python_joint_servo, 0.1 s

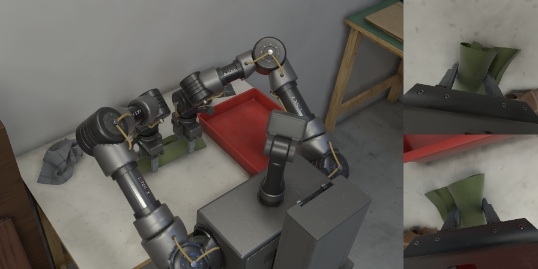R joints 128 7 -117 100 -61 33 95, 495 -65 16, 0 0 -100, -100 2 0, 48. L joints 128 8 -119 100 -61 34 90, 503 80 14, 0 0 -100, 100 -2 0, 56. Torso joints 456. Base. Camera -457 659 1212, 56 -46 -69, -61 -79 3
right.servo_j([2.238, 0.114, -2.042, 1.754, -1.070, 0.580, 1.651])
right.gripper.move(0.048)
left.servo_j([2.242, 0.139, -2.075, 1.750, -1.059, 0.586, 1.571])
left.gripper.move(0.056)
torso.move(0.456)
base.move(0.000, 0.000, 0.000)

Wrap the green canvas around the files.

right.servo_j([2.238, 0.114, -2.042, 1.754, -1.069, 0.580, 1.648])
right.gripper.move(0.044)
left.servo_j([2.243, 0.138, -2.075, 1.747, -1.060, 0.589, 1.569])
left.gripper.move(0.051)
